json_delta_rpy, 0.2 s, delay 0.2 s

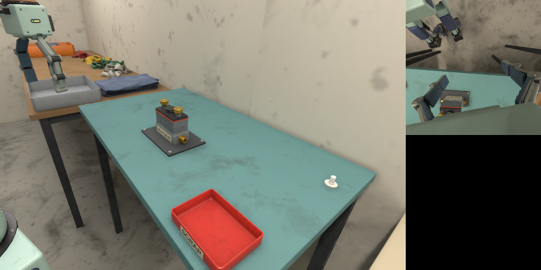R 310 264 1050, 1 0 -100, 0 100 0, 138. Base. Camera 55 -376 1220, 75 46 -47, 54 -84 3

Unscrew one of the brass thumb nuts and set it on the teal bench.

{"base": {"forward": 24.1, "left": 0.0, "turn_left": 0.0}}
